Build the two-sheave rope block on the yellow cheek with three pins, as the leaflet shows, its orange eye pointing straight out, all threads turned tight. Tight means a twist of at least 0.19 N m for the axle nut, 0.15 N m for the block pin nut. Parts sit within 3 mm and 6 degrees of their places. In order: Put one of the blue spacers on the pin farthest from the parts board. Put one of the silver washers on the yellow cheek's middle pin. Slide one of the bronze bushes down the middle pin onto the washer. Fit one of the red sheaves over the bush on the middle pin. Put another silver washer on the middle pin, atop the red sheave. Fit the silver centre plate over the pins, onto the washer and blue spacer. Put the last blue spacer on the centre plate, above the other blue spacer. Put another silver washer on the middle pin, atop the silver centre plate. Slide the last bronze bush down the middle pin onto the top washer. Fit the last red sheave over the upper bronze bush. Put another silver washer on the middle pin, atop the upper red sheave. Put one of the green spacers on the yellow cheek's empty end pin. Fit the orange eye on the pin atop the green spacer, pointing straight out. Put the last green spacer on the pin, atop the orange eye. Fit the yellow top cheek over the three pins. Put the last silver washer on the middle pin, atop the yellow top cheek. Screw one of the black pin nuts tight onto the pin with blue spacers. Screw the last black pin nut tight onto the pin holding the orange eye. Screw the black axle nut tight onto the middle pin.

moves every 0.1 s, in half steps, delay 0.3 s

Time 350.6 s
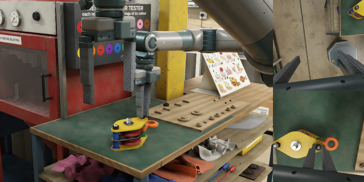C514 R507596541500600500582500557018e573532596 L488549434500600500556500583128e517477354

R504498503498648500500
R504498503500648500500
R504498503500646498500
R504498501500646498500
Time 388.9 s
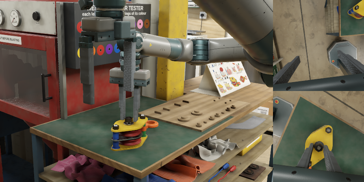C514 R496595526500600500401500514035e561540579 L488549434500600500556500583128e517476354

R504498501500354500500
R504498501500354502500
R502496500500354502500
R502498500500354502500
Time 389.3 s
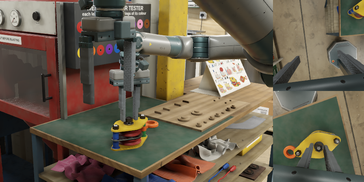C514 R496595526500600500420500440035e561537580 L488549434500600500556500583128e517476354

R502498502502354500500
R502498500500354500500
R504496501500354500500
R504498501500354500500
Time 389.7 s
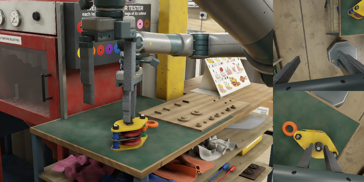C514 R496595526500600500488500401035e561535580 L488549434500600500556500583128e517476354

R504498501500354500500
R504498501500354500500
R502498500500354500500
R502498500500354500500
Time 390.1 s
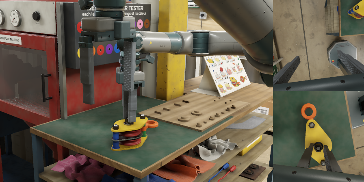C514 R496595526500600500563500423035e561533581 L488549434500600500556500583128e517476354

R502498500500354500500
R504496501500354502500
R504496501500352502500
R504498501500352502500
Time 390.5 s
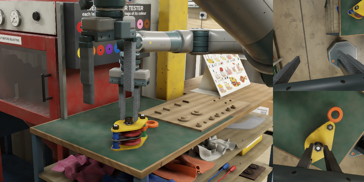C514 R496595526500600500600500492035e561531581 L488549434500600500556500583128e517476354

R502498500502354500500
R502500500502354500500
R502498498502358500500
R504498501500376500500
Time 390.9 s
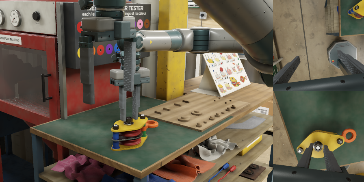C514 R496595526500600500574501567035e561530581 L488549434500600500556500583128e517476354

R504496501500402500500
R504498501500438500500
hold
R502498500
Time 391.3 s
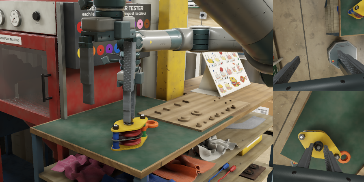C514 R496595526500600500513500599035e561529581 L488549434500600500556500583128e517476354

R502498500500496500479
hold
hold
hold
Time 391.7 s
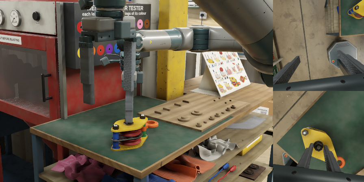C514 R496595526500600500499500600035e561528581 L488549434500600500556500583128e517476354

hold
hold
R504498501500522500500
R504498501500548500500
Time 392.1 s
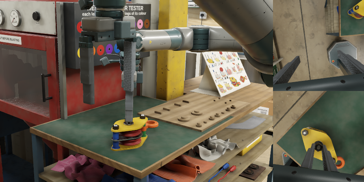C514 R496595526500600500499500600023e561528581 L488549434500600500556500583128e517476354

R504498501500586500500e500512498
R504498501500616500500
R504498501500634500500
R504498501500644500500
R504498503500646500500
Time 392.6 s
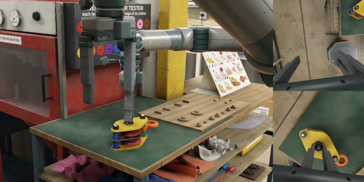C514 R496595526500600500527500596023e561529581 L488549434500600500556500583128e517476354

R504498503500646500500
R504498503500646500500
R504498503500646500500
R506498503500648500500
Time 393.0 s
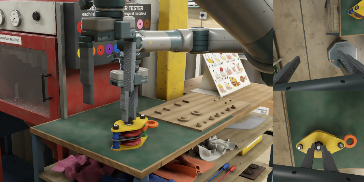C514 R495595525500600500587500550023e561531581 L488549434500600500556500583128e517476354

R506498503500648500500
R506498503500648500500
R506498503500646500500
R506498503500646500500
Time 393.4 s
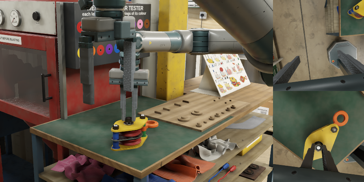C514 R495595525500600500596500472023e561532580 L488549434500600500556500583128e517476354

R506498501500646500500
R508498501500646500500
R508498501500646500500e497520493
R508498501498646500500
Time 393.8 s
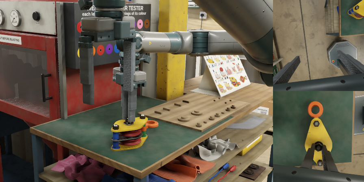C514 R495595525500600500555500416023e561533580 L488549434500600500556500583128e517476354

R508498501498648500500
R508498501498648500500
R508498501498648500500
R506498499498646500500
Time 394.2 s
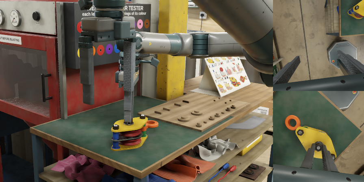C514 R495595526500600500468500405023e561536580 L488549434500600500556500583128e517477354

R506498499498646500500
R506498499498646500500
R506498499498642500500
R506498499498624500500
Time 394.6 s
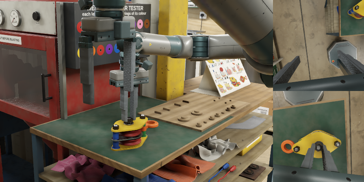C514 R495595526500600500414500449023e561538580 L488549434500600500556500583128e517477354

R506498499498598500512
R504498499498562500500
hold
R502498500500512500500
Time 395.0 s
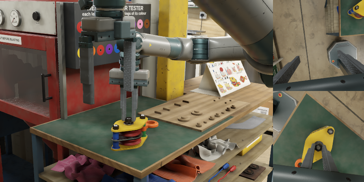C514 R495595526500600500403500524023e561540579 L488549434500600500556500583128e517477354

R502498500500500500500
R502498500500480502500
R504498501500452502500
R504498501500416502500
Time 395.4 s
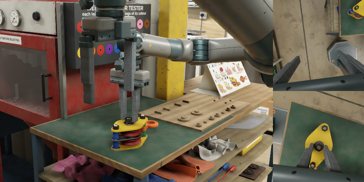C514 R496595526500600500413500550035e561541579 L488549434500600500556500583128e517477354

R504496501502386500500
R502496500502366500500
R502496500500358500500
R504498501500354500500
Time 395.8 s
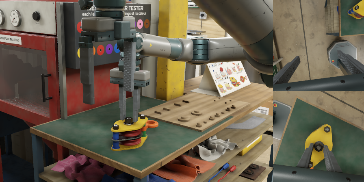C514 R496595526500600500405500531035e561540579 L488549434500600500556500583128e517477354

R504498501500354500500
R504498501500354500500
R502498500500354500500
R502498500500354500500
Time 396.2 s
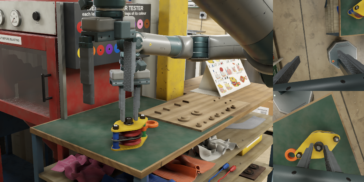C514 R496595526500600500414500449035e561537580 L488549434500600500556500583128e517477354

R502498500500354502500
R504498501500354502500
R504498501500354502500
R504498501502354500500
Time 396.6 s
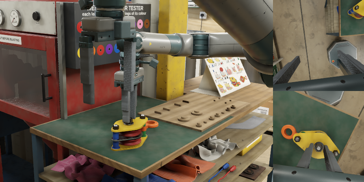C514 R496595526500600500468500405035e561535580 L488549434500600500556500583128e517477354

R502498500502354500500
R502498500500354500500
R502498500500354500500
R504498501500354500500
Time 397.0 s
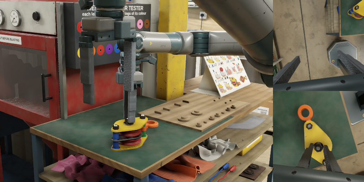C514 R496595526500600500555500416035e561532581 L488549434500600500556500583128e517477354

R504498501500354500500
R504498501500354500500
R502498500500354500500
R502498500502354500500
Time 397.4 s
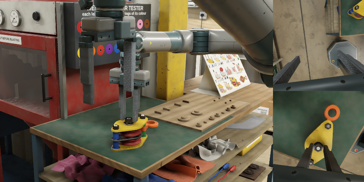C514 R496595526500600500598500481035e561531581 L488549434500600500556500583128e517477354

R502498500502354500500
R504498499500354500500
R504496501500356500500
R504496501500376500500
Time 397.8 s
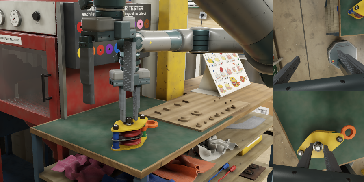C514 R496595526500600500582500558035e561529581 L488549434500600500556500583128e517477354

R502496502500402500500
R502498500500438500500
hold
hold
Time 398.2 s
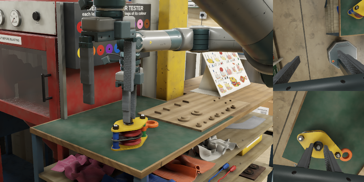C514 R496595526500600500520500598035e561528581 L488549434500600500556500583128e517477354

R504498501500496502479
hold
hold
hold
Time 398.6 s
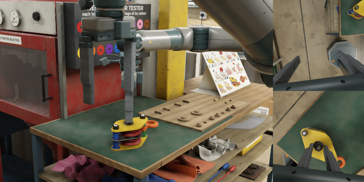C514 R496595526500600500500500600030e561528581 L488549434500600500556500583128e517477354

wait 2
R504498501500522500500
R504498501500548500500
R504498501500586500500e495510493
R504498501500616500500
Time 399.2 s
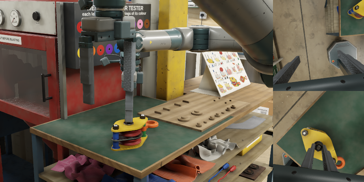C514 R496595526500600500500500600023e561528581 L488549434500600500556500583128e517477354

R504498501500634500500
R504498501500642500500
R504498501500644500500
R504498503498646500500
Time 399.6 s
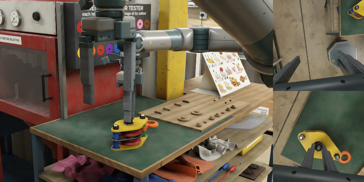C514 R496595526500600500536500593023e561529581 L488549434500600500556500583128e517477354

R504498503498646500500
R504498503498648500500
R506498503500648500500
R506498503500648500500e497518493
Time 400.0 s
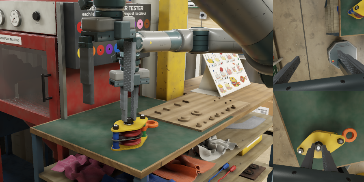C514 R495595525500600500595500531023e561531581 L488549434500600500556500583128e517477354

R506498503500646500500
R506498501498646500500
R506498501498646500500
R506498501498646500500
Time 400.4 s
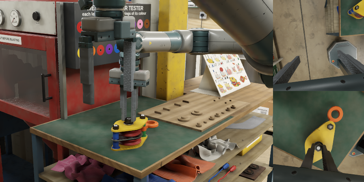C514 R495595525500600500588500453023e561533580 L488549434500600500556500583128e517476354

R506498501500646500500
R506498501500646500500
R506498501500646500500
R506498501498646500500
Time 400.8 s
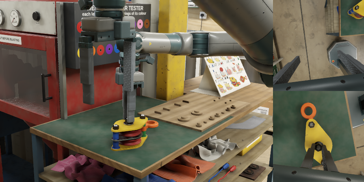C514 R495595526500600500527500404023e561534580 L488549434500600500556500583128e517476354

R506498501498646500500
R506498501498646500500
R506498499498646500500
R506498499498648500500
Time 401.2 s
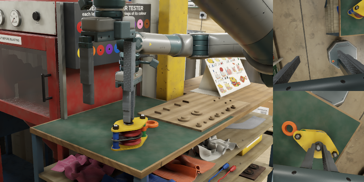C514 R495595526500600500449500414023e561536580 L488549434500600500556500583128e517476354

R506498499498648500500
R506498499498644500500
R506498499498624500500
R506498499498598502512
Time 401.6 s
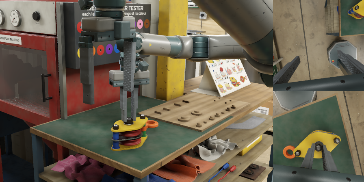C514 R495595526500600500403500477023e561539579 L488549434500600500556500583128e517476354

R504498499498562502500
hold
hold
R504498499500502500500
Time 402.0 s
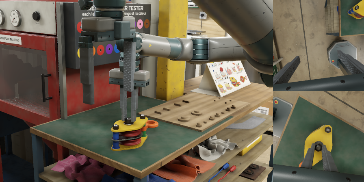C514 R495595526500600500409500542023e561541579 L488549434500600500556500583128e517476354

hold
R504498501
hold
R502498502500496500500
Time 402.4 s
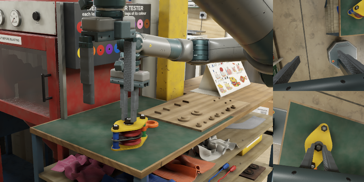C514 R496595526500600500413500550035e561541579 L488549434500600500556500583128e517476354

R502498500500478500500
R502498500500452500500
R504498499500416500500
R504496501500386500500
R504496501500366500500
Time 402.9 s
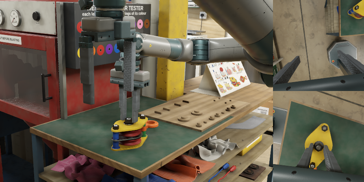C514 R496595526500600500412500547035e561541579 L488549434500600500556500583128e517476354

R504498501500358500500
R502498500500356500500
R502498500500354500500
R502498500500354502500e498492500
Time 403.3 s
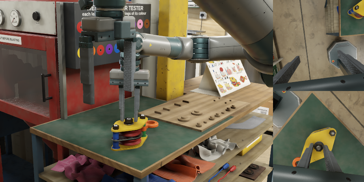C514 R496595526500600500401500486035e561538580 L488549434500600500556500583128e517476354

R504498501500354502500
R504498501500354502500
R504498501500354500500
R502498500500354500500
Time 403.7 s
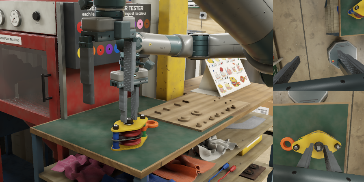C514 R496595526500600500441500419035e561536580 L488549434500600500556500583128e517476354

R502498500502354500500
R502496500500354500500
R504496501500354500500
R504498501500354500500
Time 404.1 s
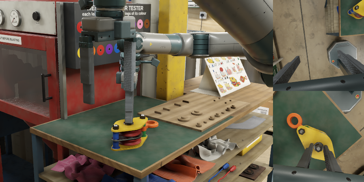C514 R496596526500600500518500402035e561534580 L488549434500600500556500583128e517476354

R504498501500354500500
R504498501500354500500
R502498500500354500500
R502498500500354500500
